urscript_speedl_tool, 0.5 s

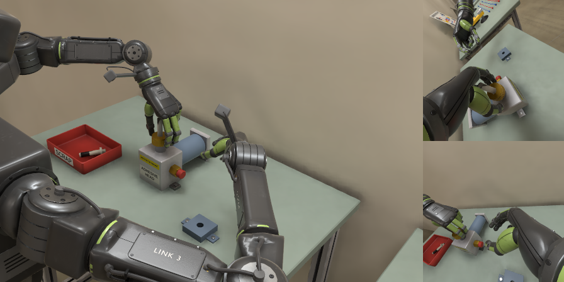R 28 577 921, -62 57 53, 65 0 76, 32, tips 15 23 124, 23 70 125, 7 70 125, -10 40 66, -21 39 60. L -106 622 1049, -1 100 2, -73 -2 69, 53, tips 15 -13 124, 24 -82 125, 6 -80 125, -10 -41 60, -22 -40 55. Base. Camera 755, 2 51 86, 100 -5 0

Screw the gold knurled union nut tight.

speedl(in_tool([-0.001, 0.000, -0.001, 0.00, 0.00, 0.00]), a=5) # right
rq_move(171) # right
set_thumb([0.000, 0.000, 0.000]) # right
set_index([0.000, 0.000, 0.000]) # right
set_middle([0.000, 0.000, 0.000]) # right
set_ring([0.000, 0.000, 0.000]) # right
set_little([0.000, 0.000, 0.000]) # right
speedl(in_tool([0.002, 0.003, 0.000, -0.02, 0.00, -1.50]), a=5) # left
rq_move(122) # left
set_thumb([0.000, 0.000, 0.000]) # left
set_index([-0.001, 0.007, 0.000]) # left
set_middle([0.000, 0.000, 0.000]) # left
set_ring([0.000, 0.000, 0.006]) # left
set_little([0.000, 0.001, 0.005]) # left
set_base([0.000, 0.000, 0.000])
